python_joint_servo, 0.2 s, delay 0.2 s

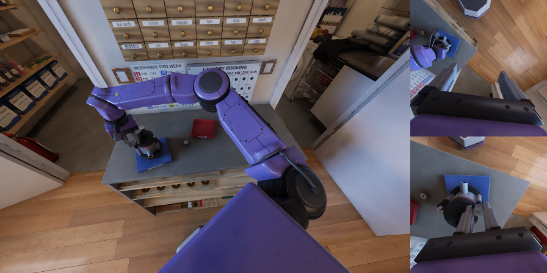R joints 111 11 63 68 90 94 -153, 580 -40 162, 0 0 -100, 9 100 0, 25. L joints 152 -1 14 47 43 -133 61, 540 171 484, 0 0 -100, 0 100 0, 94. Torso joints 779. Base. Head -40 50. Camera 109 -49 630, 49 -41 -77, -64 -77 0
right.servo_j([1.934, 0.187, 1.107, 1.185, 1.566, 1.637, -2.679])
right.gripper.move(0.025)
left.servo_j([2.656, -0.024, 0.245, 0.828, 0.759, -2.320, 1.058])
left.gripper.move(0.094)
torso.move(0.779)
base.move(0.000, 0.000, 0.000)
head.move(-0.697, 0.880)

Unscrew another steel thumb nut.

right.servo_j([1.932, 0.188, 1.111, 1.185, 1.562, 1.639, -2.472])
right.gripper.move(0.038)
head.move(-0.695, 0.880)
